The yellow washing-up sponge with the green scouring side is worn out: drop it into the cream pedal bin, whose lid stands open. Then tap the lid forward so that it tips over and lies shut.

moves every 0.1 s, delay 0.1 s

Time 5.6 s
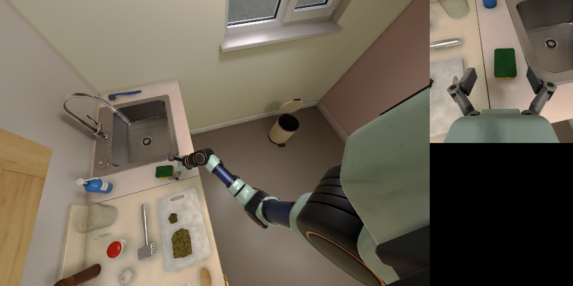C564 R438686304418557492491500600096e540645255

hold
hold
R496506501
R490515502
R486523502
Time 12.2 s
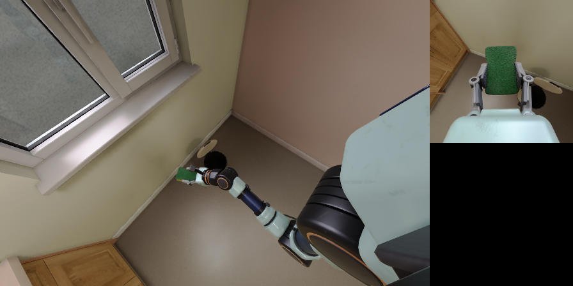C564 R463680294420558519523500597050e564641228

B454466471
B459467474
B461467475
B464468476
B468471478
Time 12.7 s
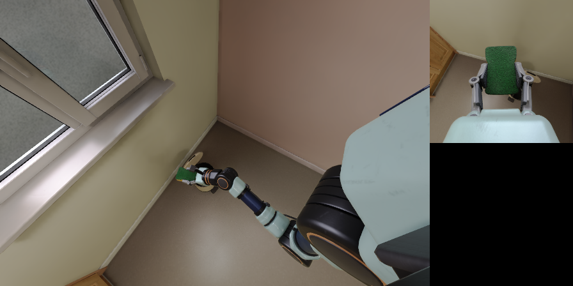C564 R464680294420558519523500597050e564641229

B472474481
B475478483
B478480485
B482483488
B486487491
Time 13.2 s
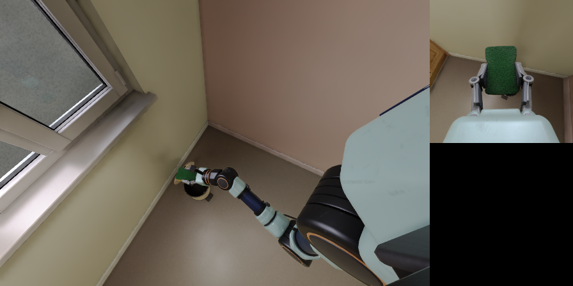C564 R464680294420558519523500597050e565641230

B490491493
B494494495
B497497498
hold
hold
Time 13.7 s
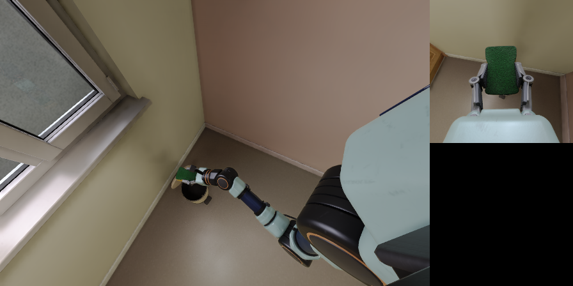C564 R464680294420558519523500597050e566641231

hold
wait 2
R500502500
R500506500e500506500
R500509500e500511500
R500512500e500514500
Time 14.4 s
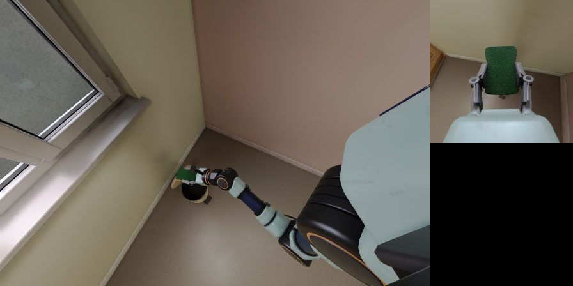C564 R463680294420557519523500597050e566641231

R500515500e500515500
R500518500e500518500
R500521500e500520500
R500524500e500521500
R500526500e500521500
